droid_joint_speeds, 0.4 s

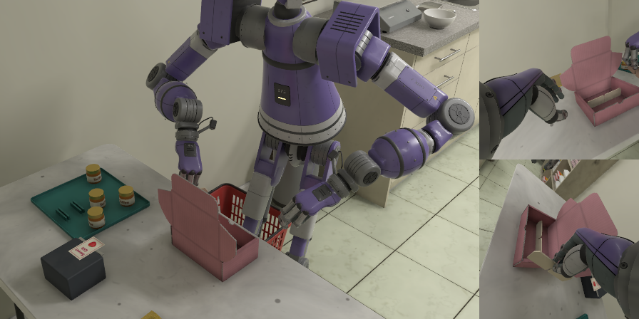R joints 25 46 -40 132 24 -66 6, 360 -117 144, 16 -14 -98, 67 74 0, 0, tips 15 39 124, 24 51 126, 7 52 125, -10 42 56. L joints -11 61 -3 126 58 -24 15, 361 206 176, 15 -43 -89, -92 27 -29, 25, tips 15 -27 124, 23 -67 125, 6 -67 125, -10 -40 66. Torso joints 496. Base. Camera 1358 671 1054, -72 -44 -54, -54 84 2

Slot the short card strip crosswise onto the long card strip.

[0.49, -0.40, -0.37, -0.39, 0.38, -0.01, -0.61, 1.00, 0.000, 0.000, 0.000, 0.000, 0.000, 0.000, 0.000, 0.000, 0.000, 0.000, 0.000, 0.000, 0.00, 0.00, 0.00, 0.00, 0.00, 0.00, 0.00, 0.74, 0.000, 0.000, 0.000, 0.000, 0.000, 0.000, 0.000, 0.000, 0.000, 0.000, 0.000, 0.000, 0.000, 0.000, 0.000, 0.000]
